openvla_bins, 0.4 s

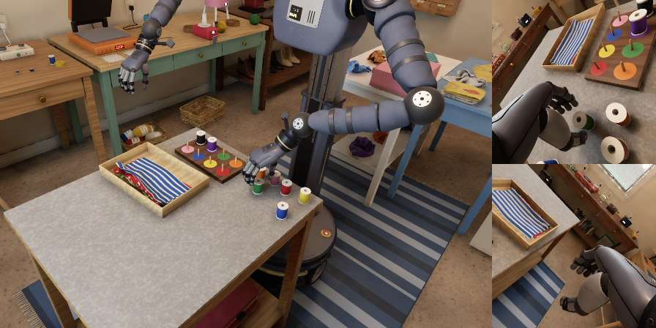R -403 -282 1304, -11 85 52, -45 42 -78, 52, tips 15 13 124, 21 80 125, 3 80 126, -13 80 122, -27 83 109. L 42 41 1110, -7 80 59, 98 -5 19, 47, tips 15 -16 124, 21 -77 125, 4 -78 126, -13 -78 122, -28 -80 110. Base. Camera 1525, 7 -80 -59

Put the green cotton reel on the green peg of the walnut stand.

128 128 128 128 128 128 138 128 128 128 128 128 128 128 128 128 128 128 128 128 128 128 127 138 135 128 128 128 124 128 128 128 128 128 128 128 128 128 128 128 128 128 128 128 128 128 128
